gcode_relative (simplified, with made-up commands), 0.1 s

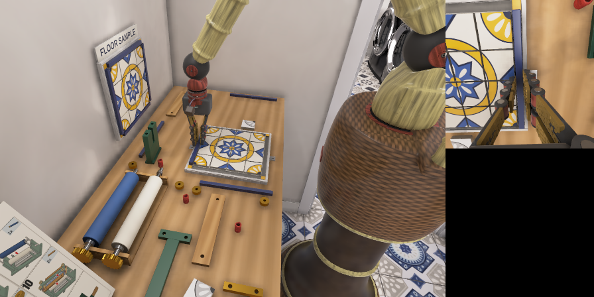R 630 45 42, -1 0 -100, 99 17 -1, 12. Base. Camera 283 793 646, 25 -75 -62, -94 -34 3

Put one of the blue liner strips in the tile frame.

G91 G1 X0.0 Y0.0 Z0.0 A0.0 B0.0 C0.0 S27.3
